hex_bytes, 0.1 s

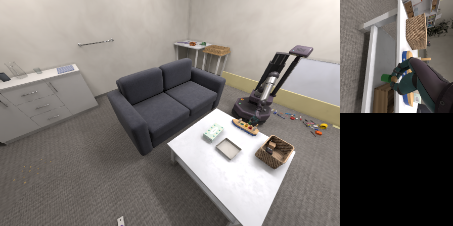R 936 1009 934, -56 83 0, 0 0 -100, 13, tips 16 30 124, 24 59 125, 6 58 125, -10 43 56, -22 42 51. Base. Camera 1475, -2 67 74, 100 3 0

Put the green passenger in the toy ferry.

6F28757A385C7F7885FEA800800800800800800800800800800800800800800800800800800
